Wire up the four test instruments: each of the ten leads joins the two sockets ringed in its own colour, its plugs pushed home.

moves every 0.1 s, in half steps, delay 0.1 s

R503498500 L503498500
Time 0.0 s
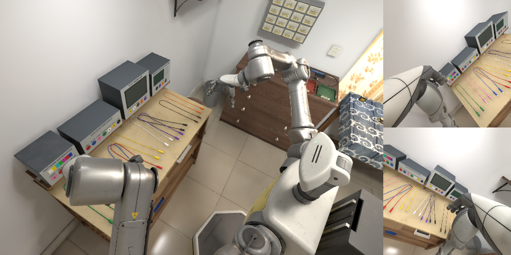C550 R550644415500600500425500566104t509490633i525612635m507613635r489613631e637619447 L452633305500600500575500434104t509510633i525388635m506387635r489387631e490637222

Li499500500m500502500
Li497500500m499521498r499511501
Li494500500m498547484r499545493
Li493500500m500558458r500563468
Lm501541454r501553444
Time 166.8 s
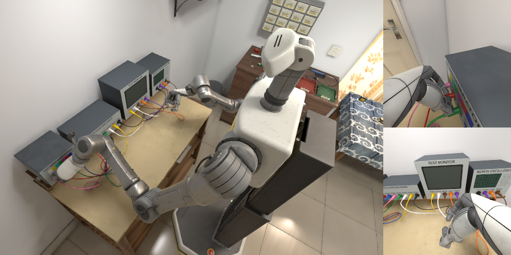C550 R494698448468581451429514569006t517534622i518567624m507547580r489544571e604701464 L386717352461589525546495589000t518458623i519438623m507451568r489453560e487699315

L500500497t500501500i500499500
hold
Lt500501500i500498500
hold
L501500499t499503499i499496500
L501496499t499507499i499493500m500501504r500501503
L503486497t499508499i499492501m500501506r500501506
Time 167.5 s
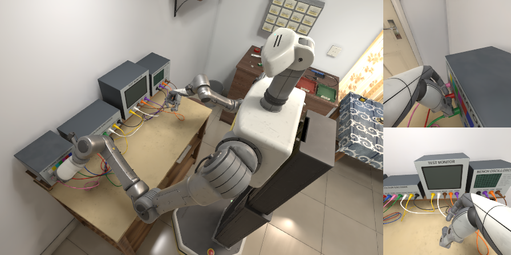C550 R494698448468581451429514569006t517534622i518567624m507547580r489544571e604701464 L386716352461589525546495589000t518460623i519436623m507451568r489453560e487699315

L513460493t499505500i499493501m500500506r500501506
L520436488t500501500i500499501m500500507r500501506e490494493
L525440485t500499500i500503500m500500506r500502505e491494492
L524460487i500504500e497498492
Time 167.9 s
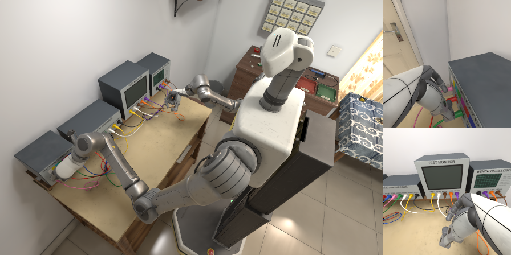C550 R494698448468581451429514569006t517534622i518567624m507547580r489544571e604701464 L388707350461588525546495589010t517467622i518429624m507453576r489455568e486698313

L517482491t500499500i500503500r500501502
Lm499500501
hold
Li500501500m500500501
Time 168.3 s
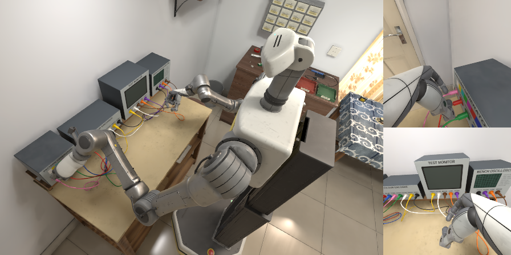C550 R494698448468581451429514569006t517534622i518567624m507547580r489544571e604701464 L391704349461589525546495589007t517466622i518432624m507453579r489456571e486699313

Rt500498500i500502500 Lt500502500i500498500
Rt499494500i499505500 L507494496t499506500i499495499
Rt499491500i499508500 L514492491500504500500t499509500i499492499
Rt498489500i498510500 L536486477503518500500t498511500i498490500
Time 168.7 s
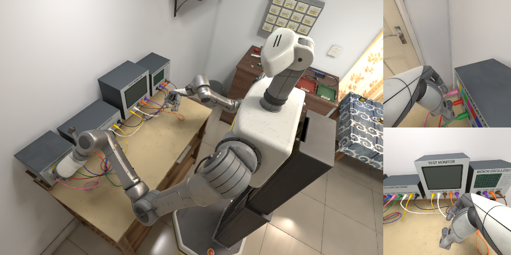C550 R494698448468581451429514569012t516531622i518571624m507547580r489544571e604701464 L392704348461589525546495588012t516469622i518429623m507453580r489456571e486699313

Rt498489501i499511500 L558482459504536501500t498511501i499489501
Rt498490503i499510503 L568484449507562501500t498510503i499490503e561522384
L565488446510584501500e563508353
Ri500503502 L561490448511594500500e559488343
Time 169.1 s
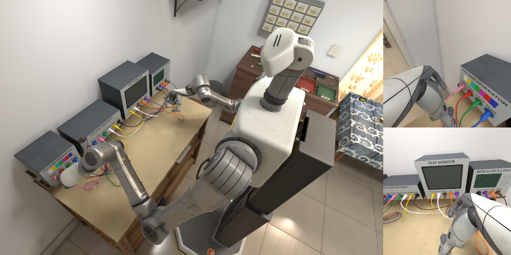C550 R494698448468581451429514569033t514517624i516585626m507547580r489544571e604701464 L405701340475587543578492562033t514483624i516415626m507453580r489456571e498703290

L557492449513596498500e547466346
L555492451513594495500
L555490451513588495500
L553488451510570496500
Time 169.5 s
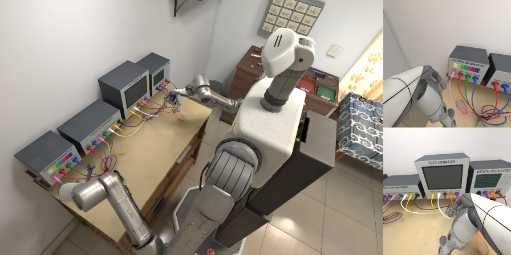C550 R494698448468581451429514569034t514516625i516586627m507547580r489544571e604701464 L417700331506584554599488507034t514484625i516414626m507453580r489456571e505697267

L546488455507550496500
L530492471504526496500
L514496486503510497500
hold
